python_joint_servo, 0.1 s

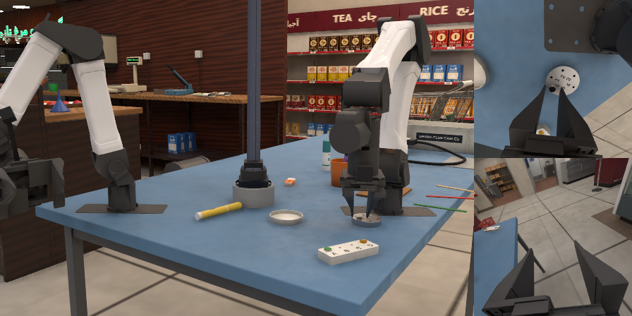R joints -58 10 138 60 18 64, 308 -368 120, 73 62 -28, 64 -77 -3, 75. L joints 34 -20 142 58 91 25, 156 217 28, 0 2 -100, 15 99 2, 26. Camera 1051 5 305, -98 -4 -18, -4 100 0
right.servo_j([-1.013, 0.170, 2.402, 1.041, 0.319, 1.113])
right.gripper.move(0.075)
left.servo_j([0.585, -0.348, 2.486, 1.017, 1.583, 0.430])
left.gripper.move(0.026)

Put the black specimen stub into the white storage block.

left.servo_j([0.585, -0.342, 2.493, 1.005, 1.583, 0.430])
